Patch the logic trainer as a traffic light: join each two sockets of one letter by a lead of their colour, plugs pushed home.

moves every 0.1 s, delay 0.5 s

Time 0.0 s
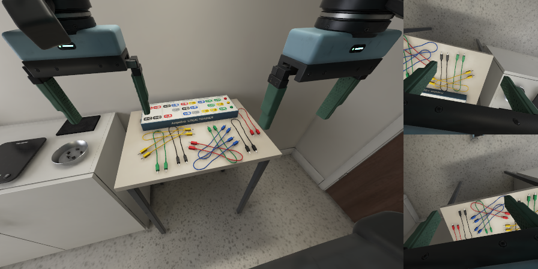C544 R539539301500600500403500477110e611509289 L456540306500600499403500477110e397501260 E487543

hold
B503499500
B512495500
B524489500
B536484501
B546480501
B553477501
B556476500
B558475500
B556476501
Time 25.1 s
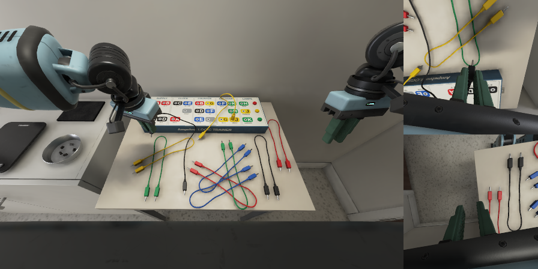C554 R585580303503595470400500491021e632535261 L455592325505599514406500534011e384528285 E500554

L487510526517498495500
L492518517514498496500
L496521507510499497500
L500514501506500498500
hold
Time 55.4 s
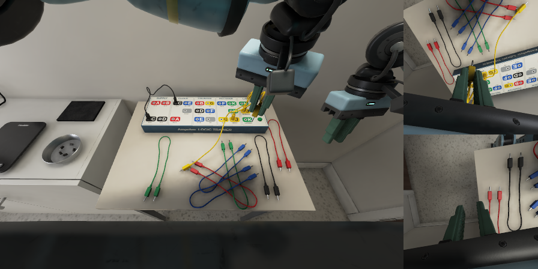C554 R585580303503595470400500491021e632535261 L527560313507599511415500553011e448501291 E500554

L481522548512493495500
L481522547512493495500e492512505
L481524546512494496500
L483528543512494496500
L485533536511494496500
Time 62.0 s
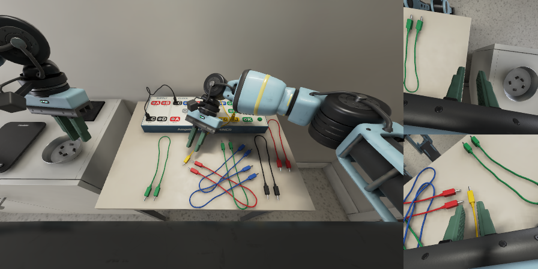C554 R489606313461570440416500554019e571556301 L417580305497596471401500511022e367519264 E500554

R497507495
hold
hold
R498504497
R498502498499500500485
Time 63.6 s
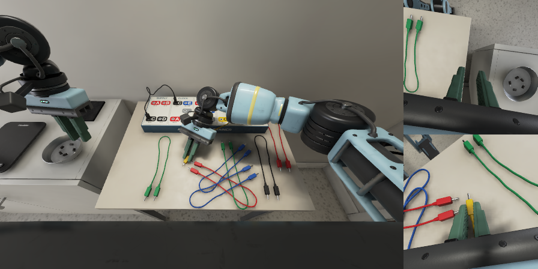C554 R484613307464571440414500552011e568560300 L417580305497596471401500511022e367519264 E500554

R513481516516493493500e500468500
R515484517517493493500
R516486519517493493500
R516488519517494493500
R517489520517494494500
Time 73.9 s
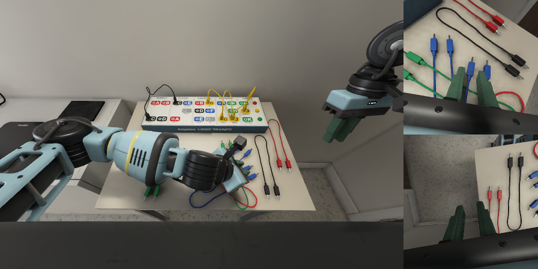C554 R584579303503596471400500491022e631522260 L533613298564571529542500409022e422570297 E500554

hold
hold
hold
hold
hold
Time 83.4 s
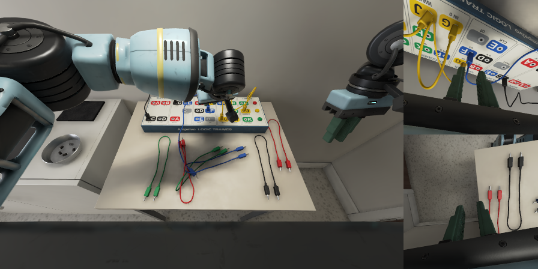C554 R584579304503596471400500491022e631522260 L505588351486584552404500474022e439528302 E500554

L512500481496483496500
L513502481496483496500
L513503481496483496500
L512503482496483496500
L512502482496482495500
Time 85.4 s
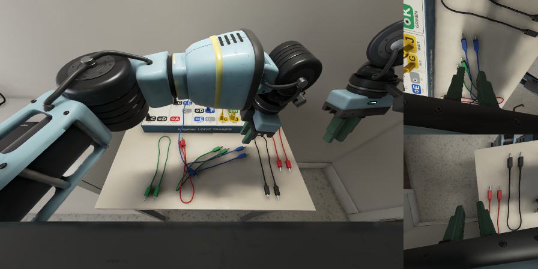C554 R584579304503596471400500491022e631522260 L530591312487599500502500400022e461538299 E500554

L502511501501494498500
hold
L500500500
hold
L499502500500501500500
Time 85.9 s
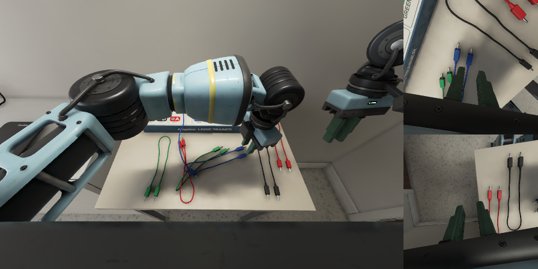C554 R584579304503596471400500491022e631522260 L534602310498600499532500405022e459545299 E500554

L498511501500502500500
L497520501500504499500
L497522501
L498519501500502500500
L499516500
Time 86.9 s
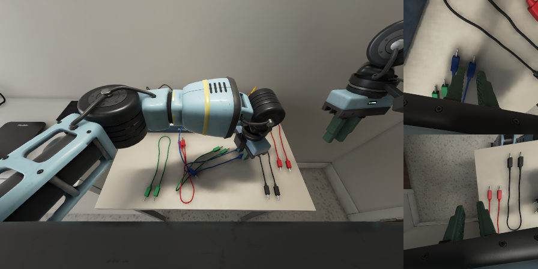C554 R584579304503596471400500491022e631522260 L533614311500600500533500405022e457551299 E500554

hold
hold
hold
hold
hold
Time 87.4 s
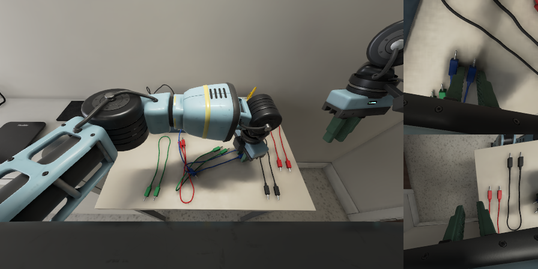C554 R584579304503596471400500491022e631522260 L533617311500600500532500405020e457553299 E500554

L498488498500504500500
L496477494500509500500
L492473489500514500500
L488476485500517500500
L486478482500519500500
L485479481500519500500
L484481480500519501500
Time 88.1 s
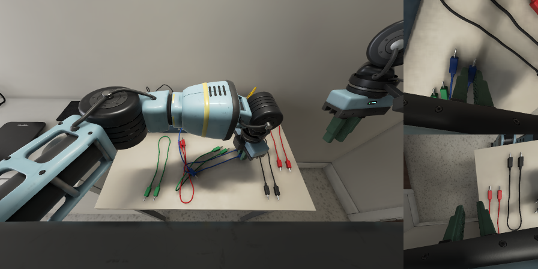C554 R584579304503596470400500491022e631522260 L532613310500600500528500404011e457552299 E500554

L483482480500519501500
L482483480500519500500
L481483480500519500500
L480484481499520501500
L479485483499520501500
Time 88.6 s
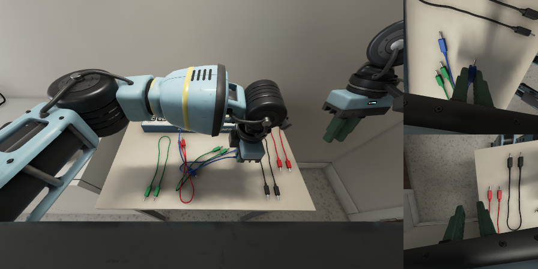C554 R584579304503596471400500491022e631522260 L526601301501600500496500400011e449545302 E500554

L477486485500519500500
L475487485500519500500
L473489486500519501500
L472490489500519501500e474493499
L470492491500519500500e472494497
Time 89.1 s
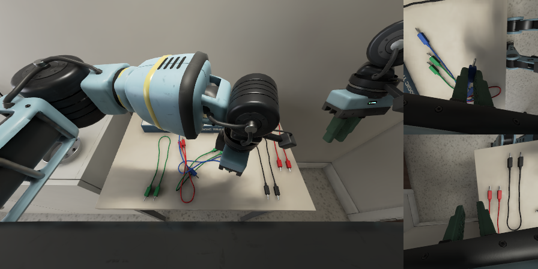C554 R584579304503596471400500491022e631522260 L515592291500600500460500409011e440540303 E500554

L470493492500519500500
L469494493500519501500
L469497495500519501500
L469498497500519500500
L468500498500519501500
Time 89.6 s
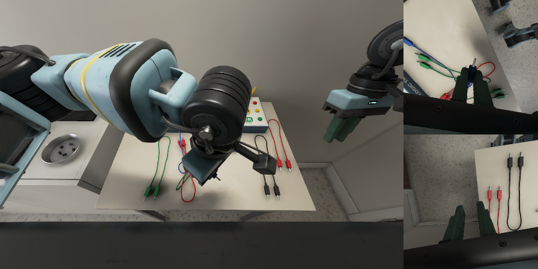C554 R584579303503596471400500491022e631522260 L501585283500600500430501429011e428536303 E500554

L468502500500519501500
L469503501500519500500
L469506502500519500500
L469508504500519501500e467507483
L470510506500519501500e467506481
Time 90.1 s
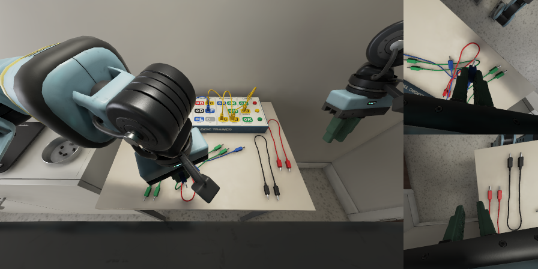C554 R584579304503596471400500491022e631522260 L484583281501600501409501459011e411537300 E500554

L471511507500519501500e470507480
L472513508500520501500e471509479
L473514509500520500500e472509477
L474516510501519500500
L476518510501519500500
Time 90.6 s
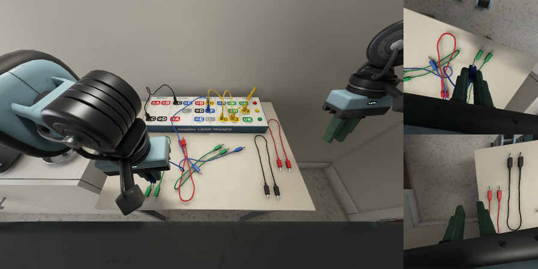C554 R584579304503596471400500491022e631522260 L467586282501600500400501494011e393541292 E500554

L478520511500520501500
L479521512500520501500
L481522512500519500500
L482523512501519500500
L484524511501519500500
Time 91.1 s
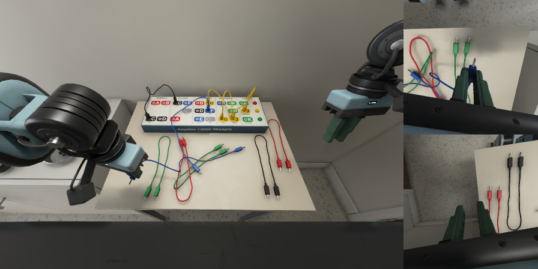C554 R584579304503596471400500491022e631522260 L452594286501600500405501530011e377546280 E500554

L486526510500519500500
L490526507500516500500
L495523504501511500500
L499514501501506500500e500502499
L500504500500502500500
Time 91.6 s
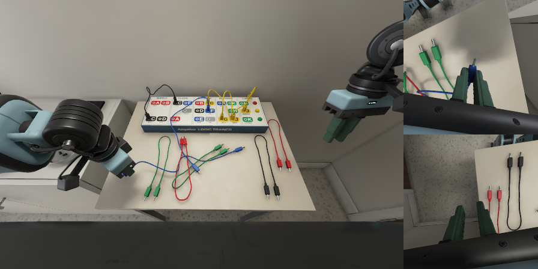C554 R584579304503596471400500491022e631522260 L441606293500600500422500562011e368551270 E500554

hold
hold
L500500500500500500511
hold
hold
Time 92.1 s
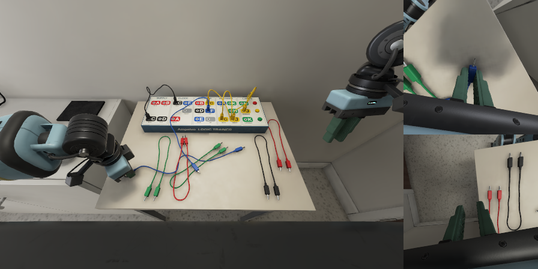C554 R584579304503596471400500491022e631522260 L438617295501600500437500578011e366555266 E500554

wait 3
L500499501
L500493501
L500487500
L500485499
L500487499
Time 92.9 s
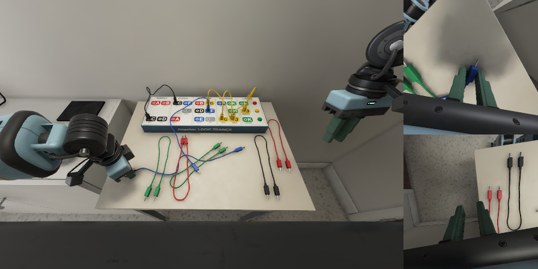C554 R584579304503596471400500491022e631522260 L438617295500600500437500578022e366554266 E500554

L500492500
hold
hold
hold
L506498502498494503500
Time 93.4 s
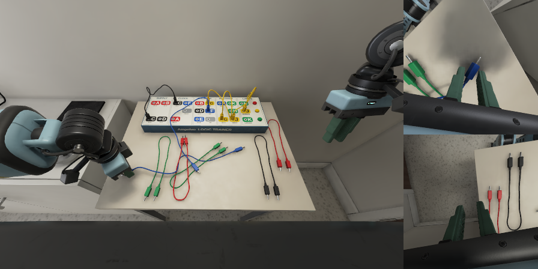C554 R584579304503596471400500491022e631522260 L438613295500600500437500578022e366553267 E500554

L513496503496488505500
L518496505494486505500
L519496505493484505500
L519495506493483506500
L519495506492483505500
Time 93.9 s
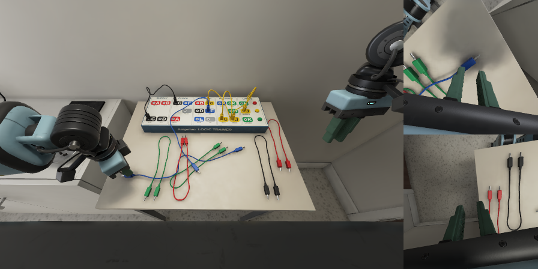C554 R584579304503596471400500491022e631522260 L438611295501600500437500577022e366552267 E500554

L519495505492484504500
L519495505492484504500e522498518
L519495505492483504500
L519495505491483503500
L519495505491483502500
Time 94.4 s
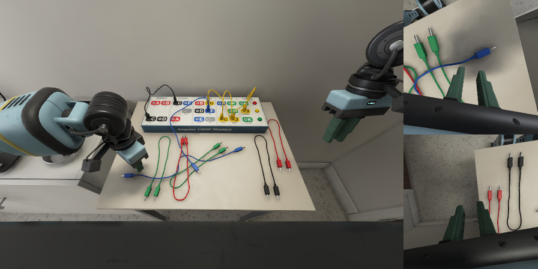C554 R584579304503596471400500491022e631522260 L446608298492599488418500558022e378553280 E500554

L518496505491484502500
L519496506491484501500
L519495506491483501500
L519495505491483500500
L519496505491484499500
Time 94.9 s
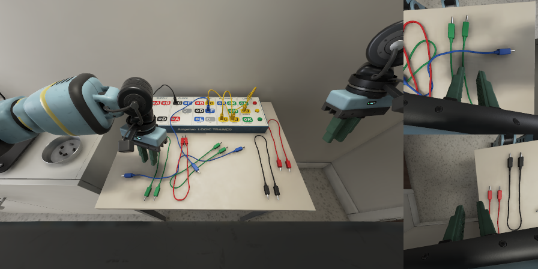C554 R584579304503596471400500491022e631522260 L457605301491595470404500529022e390553289 E500554

L518496505491484499500
L519496505491483498500
L519497505491483497500
L519498504491483497500
L519500503491484497500e503505500
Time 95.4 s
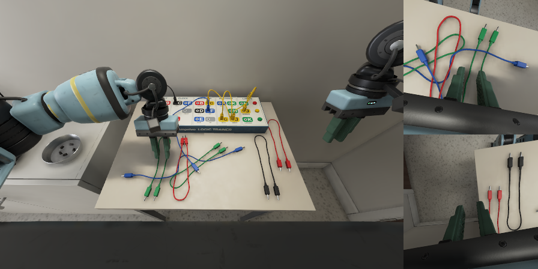C554 R584579304503596471400500491022e631522260 L467603304501588452400500498022e398555294 E500554

L520502503492484496500
L518507502492483496500
L515511500492484495500
L510514498493486495500
L506515496495489496500
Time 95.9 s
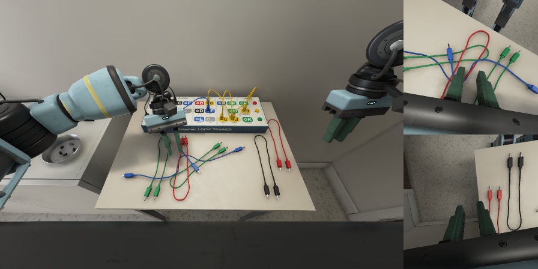C554 R584579304503596471400500491022e631522260 L477601306521578441406500467022e403559295 E500554

L503509497497494497500
L501503499
hold
hold
L505505493500501500496
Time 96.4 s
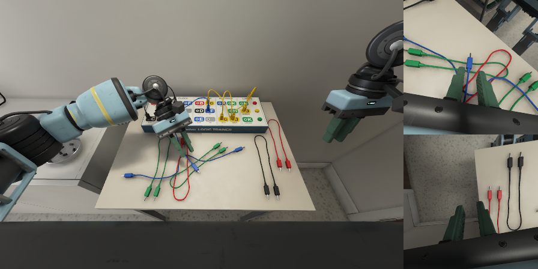C554 R584579304503596471400500491022e631522260 L486605307544567440420500441022e401565292 E500554

L509509487500502501500
L511511485
L509510488501501500500
L507510491
L505509493
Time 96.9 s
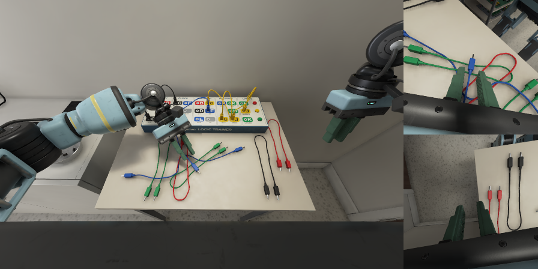C554 R584579304503596471400500491022e631522260 L487608306549564441423500436022e400568291 E500554

hold
L501502499
hold
L500500500500500500482
hold
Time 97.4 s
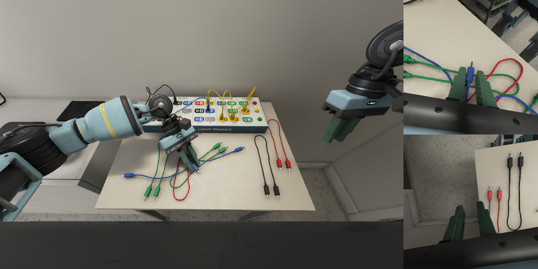C554 R584579304503596471400500491022e631522260 L492614299547565440421500438018e402571290 E500554

hold
hold
hold
hold
L500489501503502502500
L501477502506504505500
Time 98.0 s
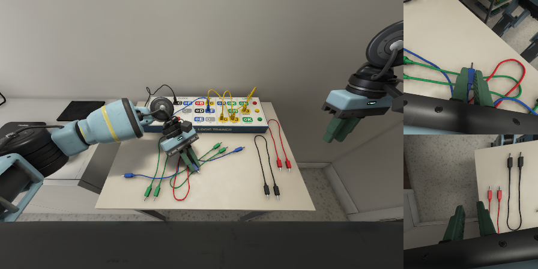C554 R584579304503596471400500491022e631522260 L492615298547565440421500438011e402572290 E500554

L502466504509507507500
L503461505511510508500e513465516
L504459507512511508500e517462516
L504458510512512507500e519462514
L504458511513512506500
L505459511513511506500
L506459512513511506500
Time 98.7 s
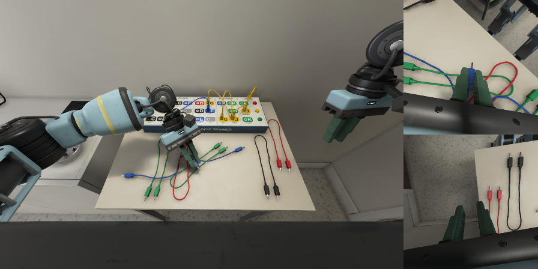C554 R584579304503596471400500491022e631522260 L493606300540572443418500443011e404565294 E500554

L506459512514512505500
L505459513514512504500
L506461514514512504500e518458499
L508466520514511503500e519457496
L509471524514511503500e519466495
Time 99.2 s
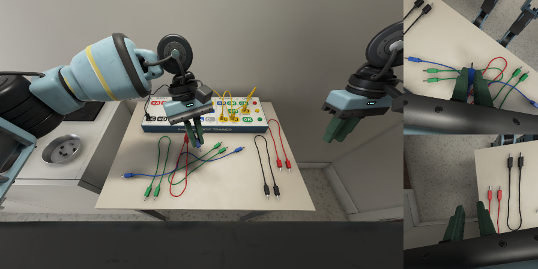C554 R584579304503596470400500491022e631522260 L495583305519588456408501462011e414545301 E500554

L506484517509507502500
L502495506
hold
hold
hold
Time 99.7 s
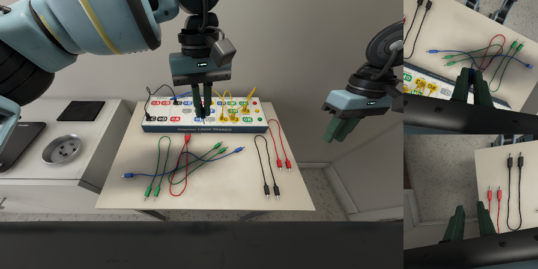C554 R584579304503596471400500491022e631522260 L498562313504598478401500483011e425524301 E500554

hold
hold
hold
hold
hold
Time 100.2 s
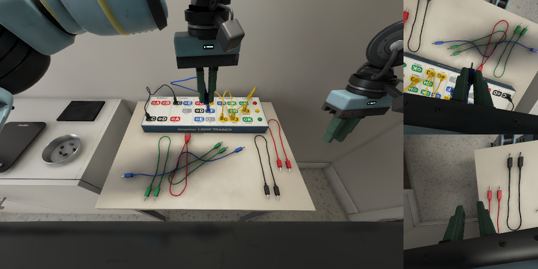C554 R584579304503596471400500491022e631522260 L500557318501599486401500489011e429520300 E500554

L506503517506505500500
L511507534512510500500
L513514539515512500500
L513520537516512500500
L511523536515512499500
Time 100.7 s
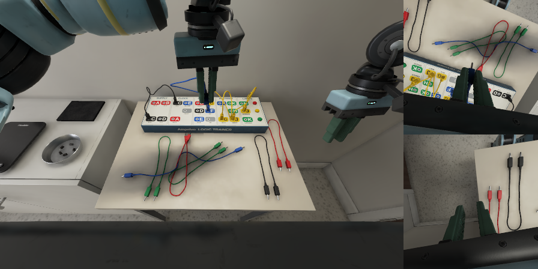C554 R584579304503596471400500491022e631522260 L500557318501599486401500489011e428520300 E500554

L511523536515512498500
L511523536515511497500
L512523536515511497500
L512522536515512496500
L511524536515512496500
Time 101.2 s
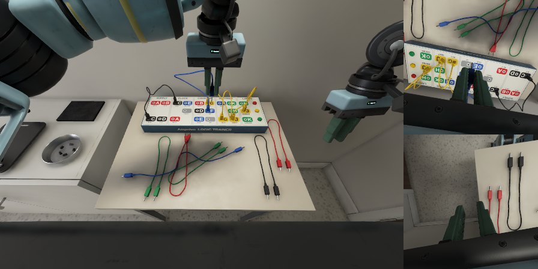C554 R584579304503596471400500491022e631522260 L505563332500600505400500505011e434521301 E500554

L511525535515512495500
L511526533515512494500
L509529529514512494500
L507532524513511494500
L504531516510508494500
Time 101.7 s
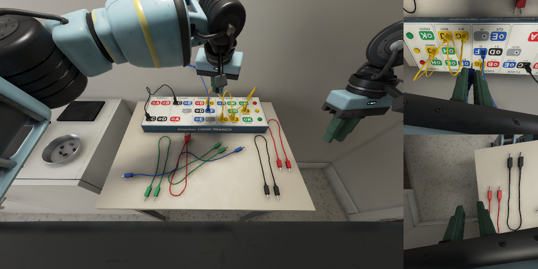C554 R584579304503596471400500491022e631522260 L511576352509595531404500527011e436528302 E500554

L502527507507505496500
L501515501504502498500
L500505500
hold
hold
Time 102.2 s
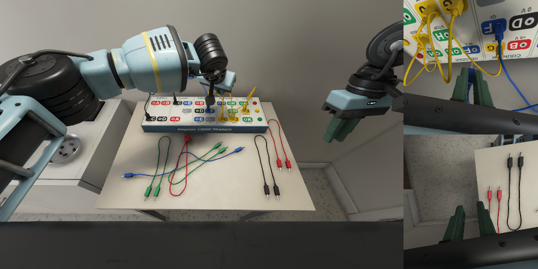C554 R584579304503596471400500491022e631522260 L516591368526583550412500547011e435540303 E500554

L500505500
L499509500
L500510500
L500508501
L500506500
